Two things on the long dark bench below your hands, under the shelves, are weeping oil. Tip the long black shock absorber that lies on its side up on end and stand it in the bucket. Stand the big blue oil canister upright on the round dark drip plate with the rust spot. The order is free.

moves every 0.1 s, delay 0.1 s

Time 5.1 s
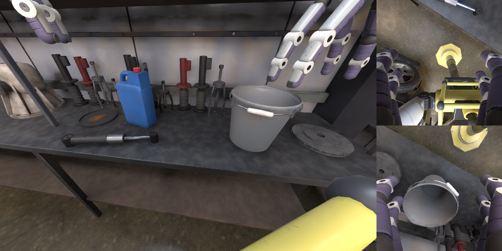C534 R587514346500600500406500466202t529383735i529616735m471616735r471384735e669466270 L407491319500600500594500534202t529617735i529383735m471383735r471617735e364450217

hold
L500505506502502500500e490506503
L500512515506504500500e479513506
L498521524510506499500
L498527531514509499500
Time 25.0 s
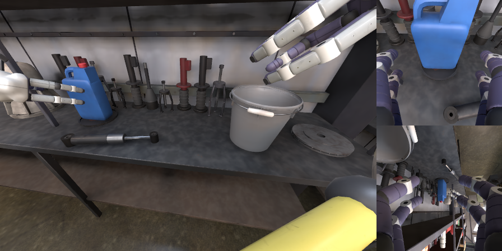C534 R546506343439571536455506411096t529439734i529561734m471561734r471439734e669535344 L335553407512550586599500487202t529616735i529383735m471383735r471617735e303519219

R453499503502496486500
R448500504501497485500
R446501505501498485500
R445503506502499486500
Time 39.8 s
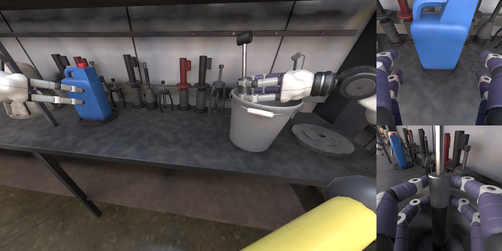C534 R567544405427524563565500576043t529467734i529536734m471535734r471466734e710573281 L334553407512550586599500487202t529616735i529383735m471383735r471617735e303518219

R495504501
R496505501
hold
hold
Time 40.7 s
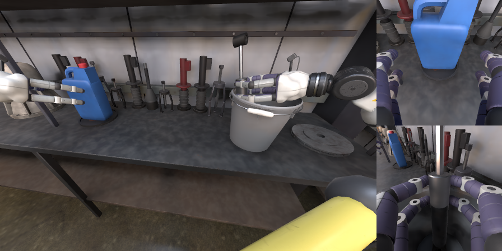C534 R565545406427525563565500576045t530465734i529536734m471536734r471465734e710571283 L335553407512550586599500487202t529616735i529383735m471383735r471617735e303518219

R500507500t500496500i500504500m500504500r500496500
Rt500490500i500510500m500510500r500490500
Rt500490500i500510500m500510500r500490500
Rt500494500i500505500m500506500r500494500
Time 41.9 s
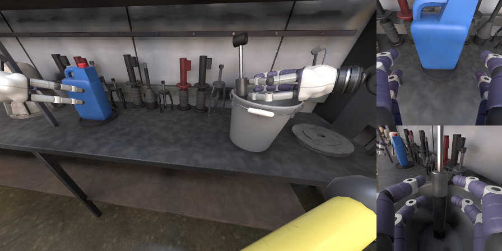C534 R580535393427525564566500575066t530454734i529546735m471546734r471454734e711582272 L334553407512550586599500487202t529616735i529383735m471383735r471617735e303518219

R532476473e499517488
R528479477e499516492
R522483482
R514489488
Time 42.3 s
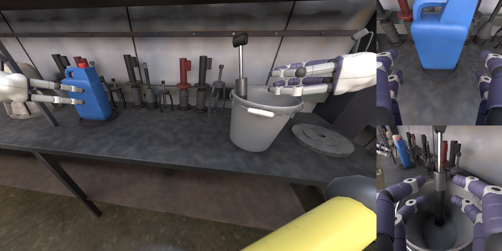C534 R593526382427525563566500576066t530454734i529546735m471546734r471454734e710588268 L335552407512550586599500487202t529616735i529383735m471383735r471617735e303518219

hold
R501499500
hold
hold
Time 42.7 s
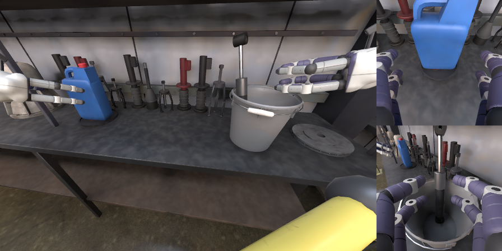C534 R594525382427526563565500576066t530454734i529546735m471546734r471454734e710588267 L334553407512550586599500487202t529616735i529383735m471383735r471617735e303518219

hold
hold
hold
hold
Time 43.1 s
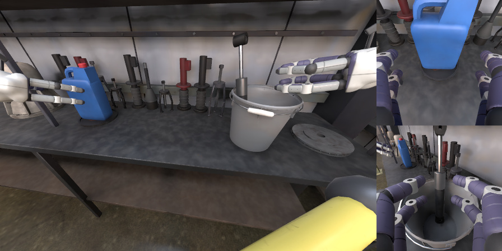C534 R594525382427526563565500576066t530454734i529546735m471546734r471454734e710588267 L335553407512550586599500487202t529616735i529383735m471383735r471617735e303518219

hold
hold
hold
hold
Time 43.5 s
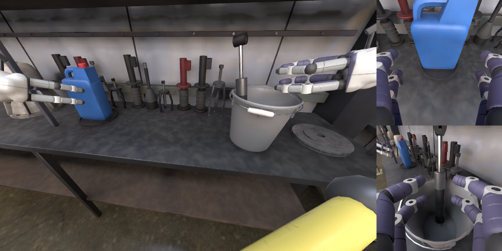C534 R594525382427526563565500576066t530454734i529546735m471546734r471454734e710588267 L334553407512550586599500487202t529616735i529383735m471383735r471617735e303518219

done
